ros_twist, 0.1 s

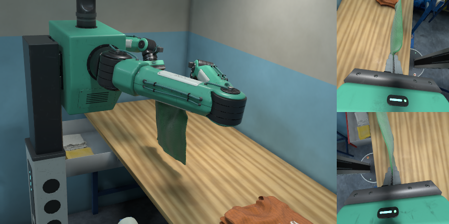R 429 -136 1135, 0 52 -85, 100 0 0, 3. L 429 126 1135, -1 -65 -76, -100 2 0, 3. Base. Camera -367 -1408 1696, 46 81 -37, 88 -47 6

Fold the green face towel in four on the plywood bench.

right_twist: {linear: {x: 0.000, y: 0.000, z: 0.000}, angular: {x: 0.00, y: 0.00, z: 0.00}}
right_gripper: {position: 0.000}
left_twist: {linear: {x: 0.000, y: 0.000, z: 0.000}, angular: {x: 0.00, y: 0.00, z: 0.00}}
left_gripper: {position: 0.000}
cmd_vel: {linear: {x: 0.000, y: 0.000}, angular: {z: 0.00}}
